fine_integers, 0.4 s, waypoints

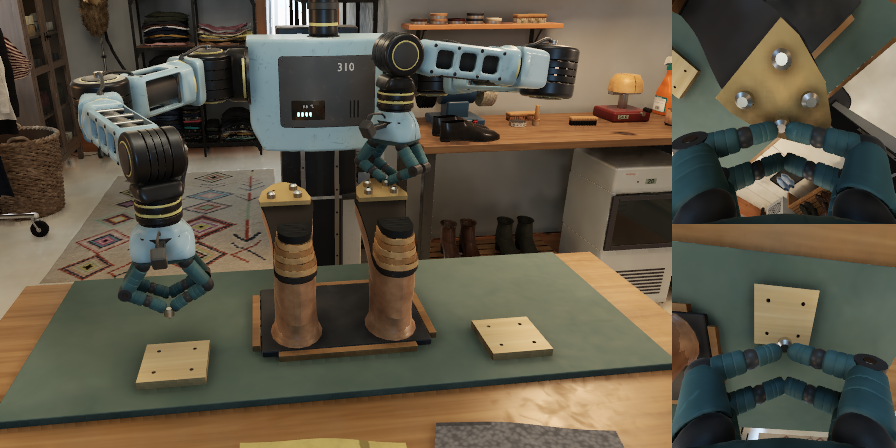R 575 -279 970, 1 0 -100, 11 -99 0, 4, tips 19 -9 109, 19 11 109, -19 6 107, -19 -5 107. L 381 75 1068, 2 -2 -100, -71 -70 0, 5, tips 19 9 105, 19 -13 105, -19 -6 107, -19 6 107. Base. Camera 1311 -145 1383, -92 12 -37, 13 99 0
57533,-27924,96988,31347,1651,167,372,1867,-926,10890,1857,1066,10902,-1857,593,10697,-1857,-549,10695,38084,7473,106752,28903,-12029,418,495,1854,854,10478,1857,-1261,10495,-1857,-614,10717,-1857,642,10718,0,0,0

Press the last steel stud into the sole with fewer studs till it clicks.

48699,-21470,105487,30562,7323,-39,0,1873,-419,10506,1857,189,10300,-1857,112,10332,-1857,-24,10336,38212,7557,107627,28954,-12071,-5,2152,1854,1829,10946,1857,-1926,10874,-1857,-1538,10833,-1857,1553,10840,1,0,4
